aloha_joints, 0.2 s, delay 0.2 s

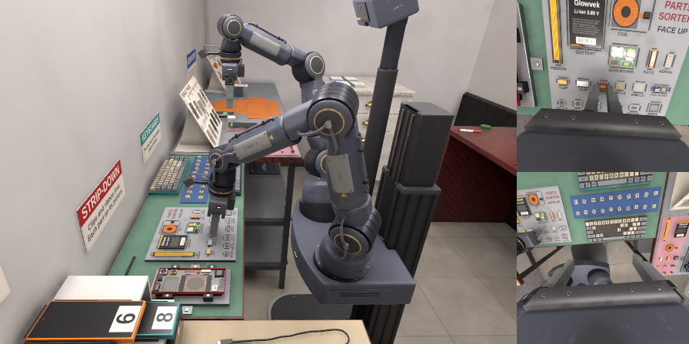R joints -12 11 16 63 -23 114 20, 395 -206 325, 0 0 -100, 0 -100 0, 110. L joints -32 22 -11 109 -23 50 35, 432 108 33, 16 0 -99, -1 -100 0, 14. Torso joints 373. Base. Camera 355 907 604, -5 -90 -44, -100 4 3
[-0.551, 0.391, -0.196, 1.902, -0.408, 0.870, 0.603, 0.13, -0.208, 0.200, 0.277, 1.093, -0.399, 1.995, 0.345, 1.00, 0.373, 0.000, 0.000, 0.000]

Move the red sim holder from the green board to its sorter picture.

[-0.548, 0.399, -0.198, 1.907, -0.410, 0.856, 0.604, 0.09, -0.208, 0.200, 0.277, 1.093, -0.399, 1.995, 0.345, 1.00, 0.373, 0.000, 0.000, 0.000]
